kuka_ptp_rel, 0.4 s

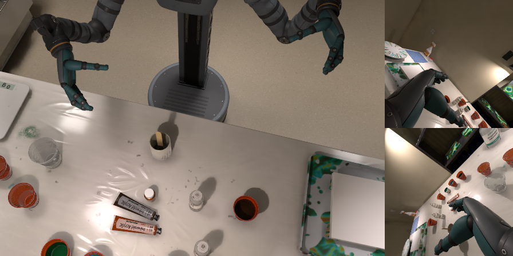R joints 34 18 13 106 65 -88 73, 514 -137 1010, 13 98 -14, 90 -17 -39, 96, tips 15 -12 123, 21 106 124, 4 106 125, -13 107 122, -28 104 102. L joints -4 37 81 133 82 -85 73, 320 397 1099, 80 -58 -17, -59 -80 -5, 96, tips 15 12 123, 21 -106 124, 4 -106 125, -13 -107 122, -28 -104 102. Torso joints 632. Camera 937 224 1798, -42 -9 -90, -24 97 2

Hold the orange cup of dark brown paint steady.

R: GRIP(71.0)
R: SET_index({index_x -5.4, index_y 0.0, index_z 0.0})
R: SET_middle({middle_x 1.8, middle_y -61.7, middle_z -46.2})
R: SET_ring({ring_x 2.9, ring_y -66.9, ring_z -52.1})
R: SET_little({little_x 7.4, little_y -67.8, little_z -29.2})
L: PTP_REL {A1 0.00, A2 -0.10, A3 -0.10, A4 -0.08, A5 -0.06, A6 0.08, A7 -0.17}
